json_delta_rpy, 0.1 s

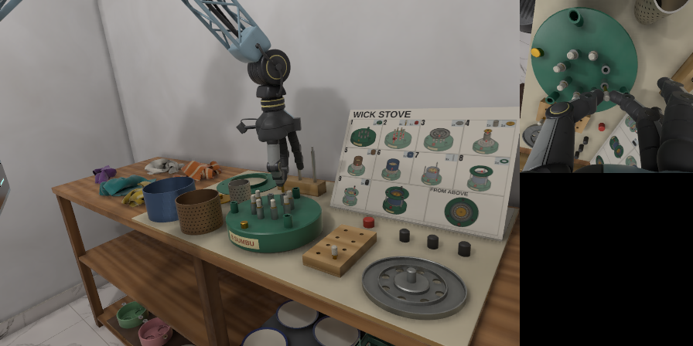R 768 45 150, 3 2 -100, 77 64 4, 6, tips 0 -16 175, 30 95 176, 0 14 178, -30 97 176. Camera 294 -674 419, 47 83 -28, 85 -52 -12

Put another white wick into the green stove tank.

{"arm": {"position": {"x": -0.2, "y": -0.4, "z": -2.5}, "rotation": {"roll": 0.2, "pitch": -0.3, "yaw": 0.0}, "grip": 0.00}}
